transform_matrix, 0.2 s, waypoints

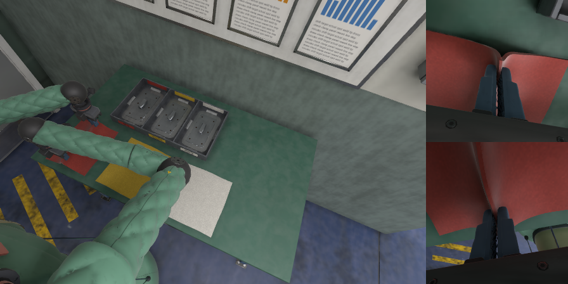R 422 292 850, 0 0 -100, 3 -100 0, 4. L 616 296 849, 0 -1 -100, 3 -100 1, 4. Base. Camera 267 -377 1735, 50 13 -86, 40 -91 10
right matrix: 0.999 0.034 0.004 0.422 0.034 -0.999 0.001 0.292 0.004 -0.001 -1.000 0.850; gripper: 0.004
left matrix: 1.000 0.032 0.001 0.616 0.032 -0.999 -0.008 0.296 0.001 0.008 -1.000 0.849; gripper: 0.004
base: 0.000 0.000 0.000

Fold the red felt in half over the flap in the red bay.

right matrix: 0.999 0.034 0.003 0.420 0.034 -0.999 0.000 0.292 0.003 0.000 -1.000 0.909; gripper: 0.000
left matrix: 0.999 0.032 -0.001 0.616 0.032 -0.999 -0.007 0.296 -0.001 0.007 -1.000 0.909; gripper: 0.000
